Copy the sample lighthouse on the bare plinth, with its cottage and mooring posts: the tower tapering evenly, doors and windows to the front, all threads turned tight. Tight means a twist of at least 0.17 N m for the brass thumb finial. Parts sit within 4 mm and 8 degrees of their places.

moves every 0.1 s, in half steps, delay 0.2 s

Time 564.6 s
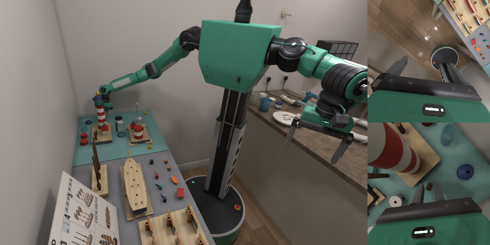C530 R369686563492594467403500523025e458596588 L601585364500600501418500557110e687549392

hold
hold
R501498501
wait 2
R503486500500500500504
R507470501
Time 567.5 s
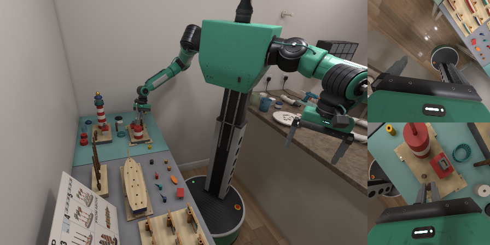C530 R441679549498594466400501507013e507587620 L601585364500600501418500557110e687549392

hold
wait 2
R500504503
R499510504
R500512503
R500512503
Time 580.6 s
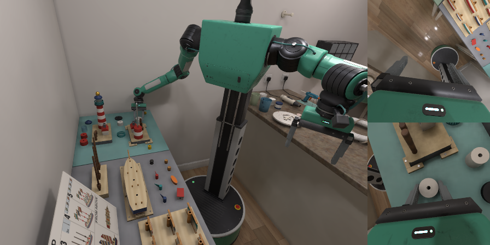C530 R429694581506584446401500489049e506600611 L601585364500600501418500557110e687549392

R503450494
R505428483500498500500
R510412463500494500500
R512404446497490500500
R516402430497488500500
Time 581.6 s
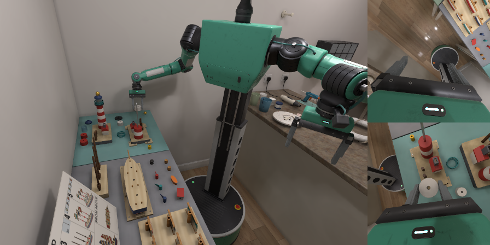C530 R434657559512584447403500477049e512589619 L601585364500600501418500557110e687549392

R515404422499486499500
R517408420499486499500
R516414414499486499500
R518420413497484500500
R516438417499486499500
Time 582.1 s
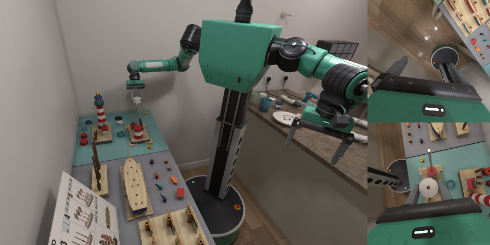C530 R438632538519584449406500466049e505589619 L601585364500600501418500557110e687549392

R515460427499488499500
R512486451499492499500
R509502473497494500500
hold
R501502499
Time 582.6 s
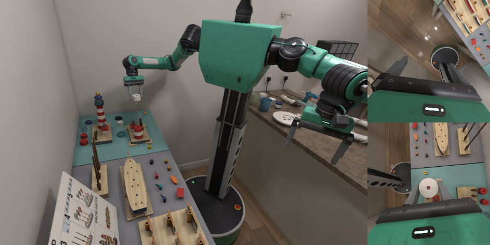C530 R441621520524584451410501456049e490588616 L601585364500600501418500557110e687549392

hold
hold
R499508501501500501500
R497516500
R499518499501500501500
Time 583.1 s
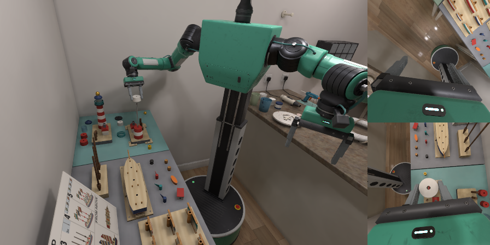C530 R442622519525583451410500455049e489588615 L601585364500600501418500557110e687549392

R500518500
R501516501
R501518501
R501528501500502500500
R500542503500504500500
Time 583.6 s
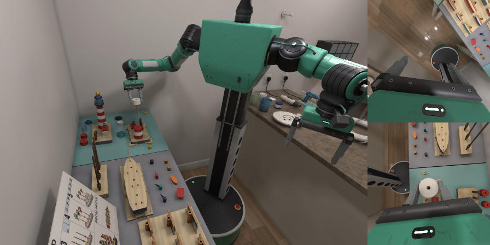C530 R441627519524584452411500455049e489589615 L601585364500600501418500557110e687549392

R501564501500508500500
R500582500500512500500
R500592500500514500500
R499594501500514503500
R500594503500514503500
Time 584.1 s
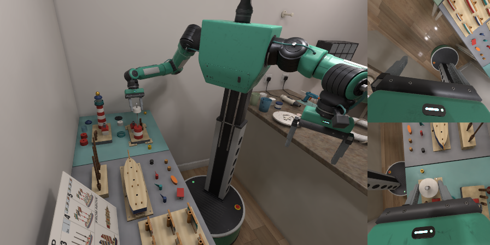C530 R441643519521584450408501461049e493593613 L601585364500600501418500557110e687549392

R501590501500512500500
R503580500
R500558500
R500536500
R501524501
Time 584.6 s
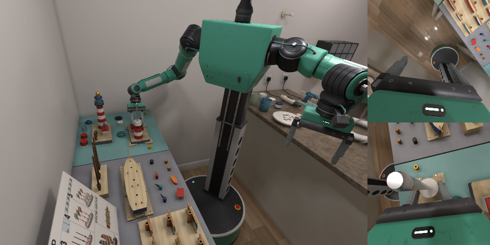C530 R441665519517584448405500469049e500601609 L601585364500600501418500557110e687549392

R501510501
hold
hold
hold
R501500501501500501512
hold
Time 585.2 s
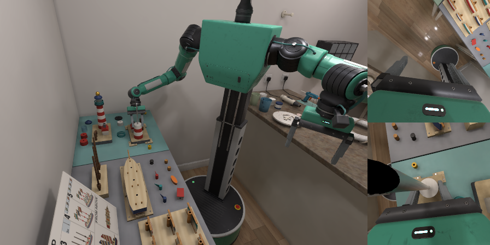C530 R441669519517584448405500469049e500602607 L601585364500600501418500557110e687549392

hold
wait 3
R499490507
R496480516
R490464534
R489454550501504501500e511474526
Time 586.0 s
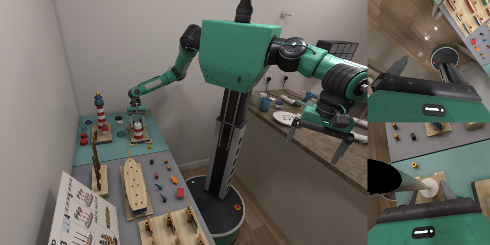C530 R441669519517584448405500469061e500602608 L601585364500600501418500557110e687549392

R490454564504518501500e534474528
R494466571508534500500e556476527
R502482572513548501500e573484518
R506498568516558501500
R510508563515562498500
